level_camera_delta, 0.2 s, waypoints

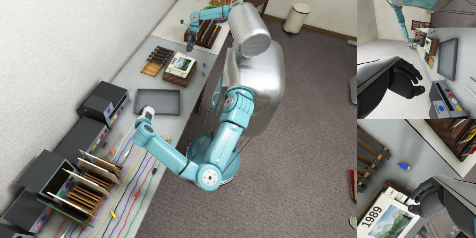R 124 988 1274, -31 57 -76, 37 81 46, 13, tips 15 33 124, 24 61 125, 7 61 125. L -135 808 551, -52 73 45, -46 21 -86, 14, tips 15 -32 124, 24 -62 125, 7 -62 125. Base. Camera 1110, 4 83 55, 100 -5 0

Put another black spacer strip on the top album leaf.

R498493503504485507514t500492500i500506500m500506500 L501500500500501500501t500500500i500500500m500500500 B500500500
